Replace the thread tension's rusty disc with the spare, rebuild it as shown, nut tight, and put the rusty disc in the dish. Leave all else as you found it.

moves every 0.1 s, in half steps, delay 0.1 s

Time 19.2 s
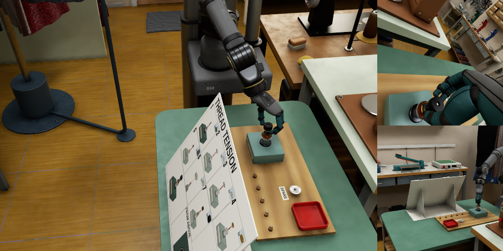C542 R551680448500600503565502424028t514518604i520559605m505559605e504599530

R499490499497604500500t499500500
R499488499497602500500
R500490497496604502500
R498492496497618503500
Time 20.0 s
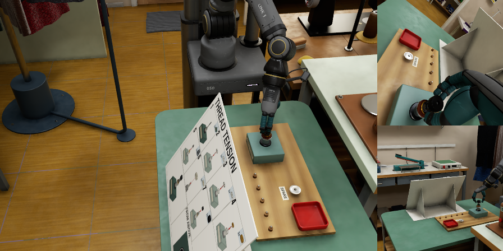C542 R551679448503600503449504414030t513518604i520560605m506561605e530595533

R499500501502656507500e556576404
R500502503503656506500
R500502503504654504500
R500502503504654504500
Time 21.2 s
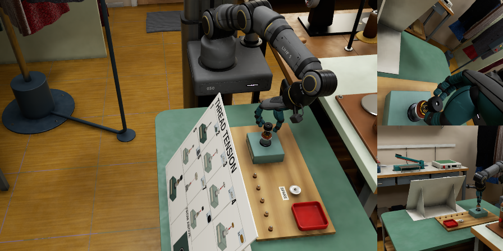C542 R551679448501600501422500563030t513518604i520560605m506561605e543624505

hold
R499500501499498499500t500503500i500498500m500497500
R497500500497496500500t500504500i500496500m500495500
R497498500497492500500t500504500
R497498500499488501500t500504500i500496500m500495500
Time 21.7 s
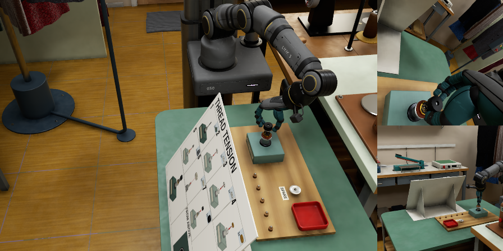C542 R551679448501600501422500562026t513520604i520559605m506558605e543623505

R499498501500480500500i500496500m500495500
R499500501500468500500t500499500i500496500m500495500
R499500501499432499500i500498500m499500500
R499500499499396499500t500506499m500498499e486424558
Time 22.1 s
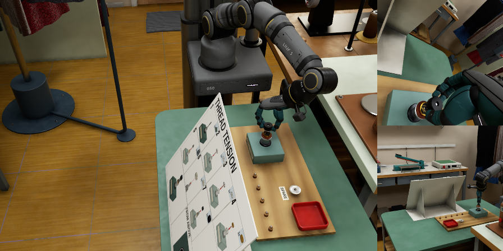C542 R551679448500600500416500555020t513521605i520555605m506554606e543620507

R499498499499368499500t501513497i499496498m500495497
R499498499499356501500t501517496i499493498m500492497
R499496499499350501500
R499496499499348501500t501516495m499492497
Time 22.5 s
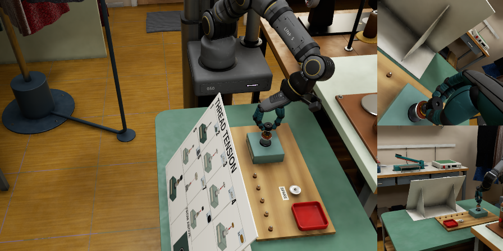C542 R551679448501600500400501497018t513523604i520553605m505553605e540608517

R499498499499348501500
R500498500499350499500
R499498501499354499500
R499498501499358499500
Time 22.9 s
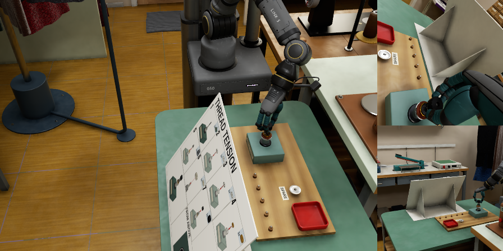C542 R551679448501600501434501425017t513523604i520553605m504553605e532597531

R500498500499370499500e446482534
R499498499496384499500
R499498499496398499500t500514496i499492497
R497500497497398497500
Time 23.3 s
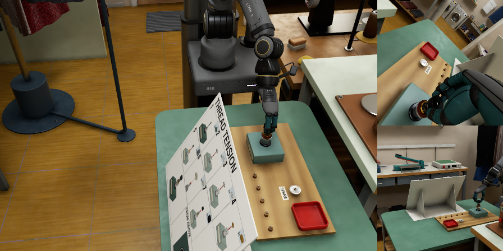C542 R551679448500600502501502400017t513524604i520554605m504554605e524593538

R500498497499394499500
R500496497498384496500
R500494497500372494500
R500492497500370492500
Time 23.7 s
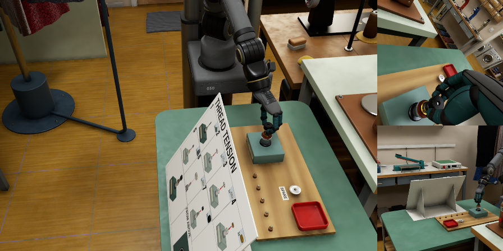C542 R551679448497600501555502416017t513524604i521553605m504554605e511596533

R497494497500402492500
hold
hold
hold
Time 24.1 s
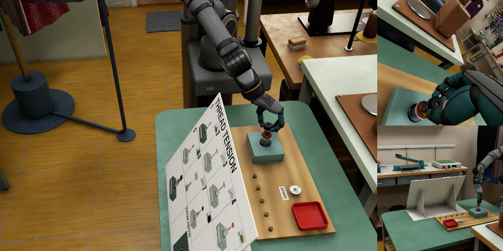C542 R551679448500600500591500459017t513523604i521553604m504553605e494607523

Rt501514496i498494498m501493497
Rt501515495m501492497
Rt501511497i499495499m500495498
R500498500500502500500t500503499i500498499m499498499
R500498500499506501500t500499500i501500500m499500500
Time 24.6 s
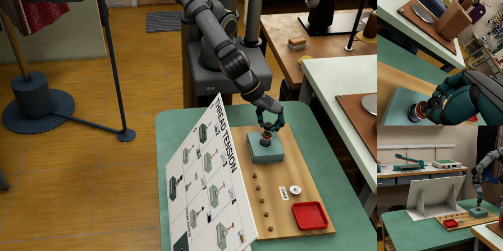C542 R551679448501600500593499462018t513523604i520554605m505554605e493608522

R500498500499514501500t499499500i500501500m499501500
R497496500500530500500t500498500i500502500m500502500
R499498501501568501500t500498500i500503500m500503500
R499500501501602501500t500496500i500504500m500504500
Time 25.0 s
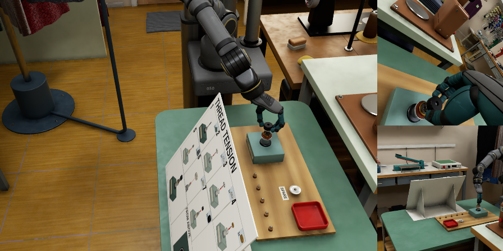C542 R551679448500600500588500453022t513521604i521556605m504555605e495607524

R500502500501616501500t500498500
R497500500500614500500m500503500
R497496497497606500500i500501500m501502500
R499492499496602499500i500501500
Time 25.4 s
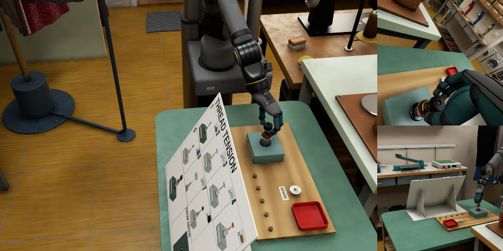C542 R551680448499600502548503412028t513518604i521559605m504559605e510596533

R501490499496598499500
R500490497496598499500i499501500m500501500
R497492497496612502500
R496494496497630503500
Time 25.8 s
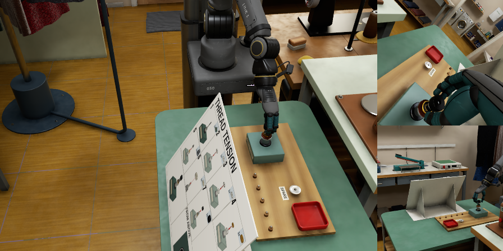C542 R551679449501600502497502400029t513518604i520560605m505560605e524593538

R497494494496644504500
R497496494497652506500
R497498497497654506500e556556412
R499500501500656506500
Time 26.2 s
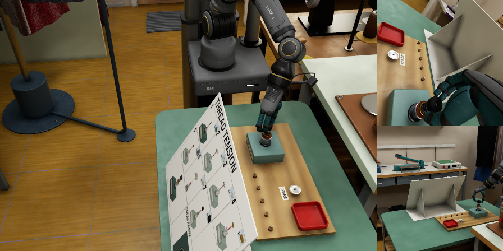C542 R551678448502600501429502430030t513518604i520560605m505561605e532596532

R500500503502654504500
R500500503503654503500
R502502504503654503500
R500502503503650503500
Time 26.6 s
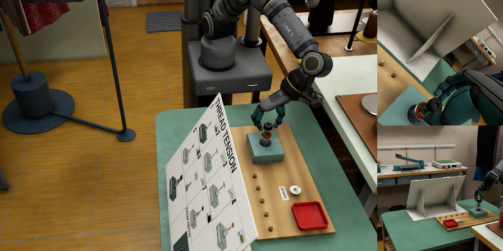C542 R551678448501600499400501506030t513518604i520560605m505561605e540607518

R500502503503616503500
R500500503503570500500
hold
hold
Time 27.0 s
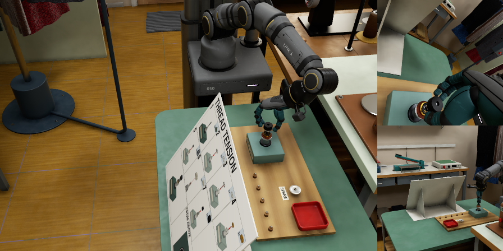C542 R551678448500600500421500561030t513518604i520560605m505561605e544621506

hold
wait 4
R496500499
hold
hold
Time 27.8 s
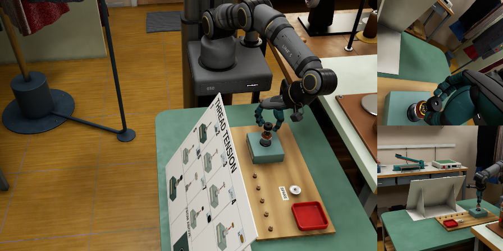C542 R551678448500600500422500563030t513518604i520560605m505561605e543623506

hold
R500498500
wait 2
R499500501500498500500t500504500i500497500m500495500
R497500500500496500500t500505500i500496500
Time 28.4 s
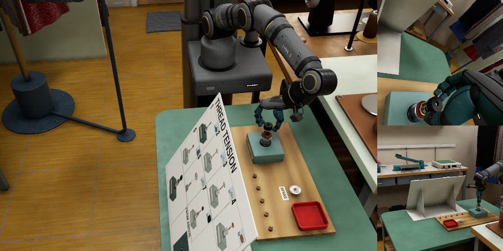C542 R551678448500600500422500563029t513518604i520560605m505561605e543623506

R497498500500494500500m500495500
R499498499500490500500t500499500i500496500m500495500
R499498501500480500500i500496500m500495500
R499498501499466501500m500497500
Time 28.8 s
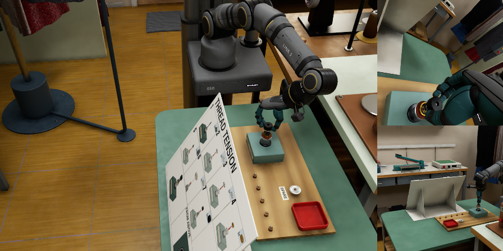C542 R551678448500600500420500560022t513521604i520556605m505555606e543622506

R500498500500432500500m500500499
R499500499500396500500t500506499m500497498e487426557
R497498497500370500500t501513497i499496498m500494497
R499498499500356500500t501517496i499493498m500491497
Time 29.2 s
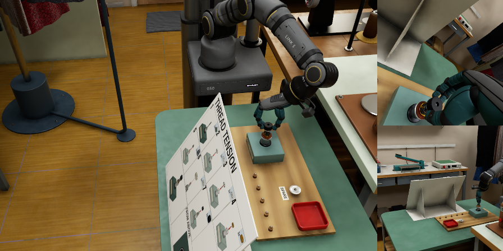C542 R551679448500600500403500526020t513521604i520554605m505553605e543615511

R499498499499350501500t501515496
R499498499499348501500t501515496
R500498500500348500500
R500498500500348500500
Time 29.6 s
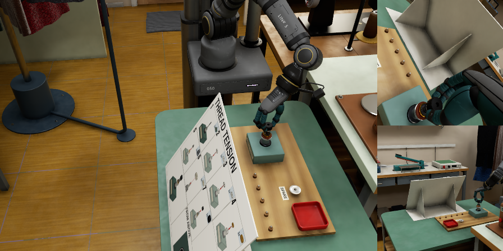C542 R551679448500600500414500448017t513522604i519552605m505552605e537602524

R500498500500350500500t501516495
R501498501500354497500
R500498500499368499500e441482533
R500498500497382497500
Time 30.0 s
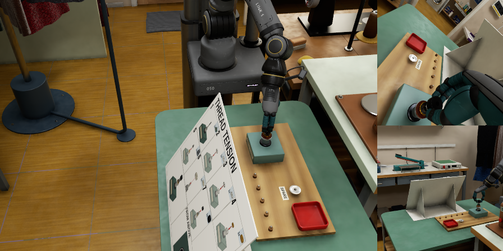C542 R551679448500600502478502402017t513523604i520554605m505553605e528594536

R499498499496394499500t500513496i499493498m500490496
R499500499499394499500e400518471
R500498497500390497500
R500496497501382496500
